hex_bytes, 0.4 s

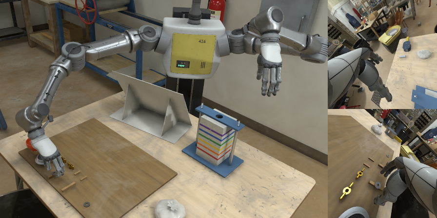R -402 897 954, 0 100 0, 74 0 -68, 74, tips 11 2 134, 25 93 136, 6 91 136, -11 44 71. L 381 489 999, 0 100 0, -2 0 100, 104, tips 9 10 133, 25 -112 135, 6 -113 135, -11 -113 131. Base. Camera 953, 3 52 85, 100 -6 0

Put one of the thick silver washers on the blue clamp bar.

8008008008008008008D081F8A780280075B800800776801800800800800800800800800800000800800800800800800800800800800800800800800800
